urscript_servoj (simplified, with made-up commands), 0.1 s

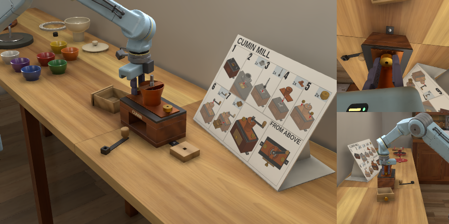R joints 14 46 -32 80 5 72 0, 565 -321 112, 0 0 -100, 94 33 0, 25. Torso joints 516. Base. Camera -138 -1375 672, 54 71 -45, 79 -61 1
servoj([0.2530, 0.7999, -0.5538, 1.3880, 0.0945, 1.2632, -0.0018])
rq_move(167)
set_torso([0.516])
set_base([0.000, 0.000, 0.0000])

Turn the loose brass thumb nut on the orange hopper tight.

servoj([0.1844, 0.8492, -0.7162, 1.3785, 0.2159, 1.3237, 0.3906])
rq_move(254)
set_base([0.000, 0.000, -0.0001])
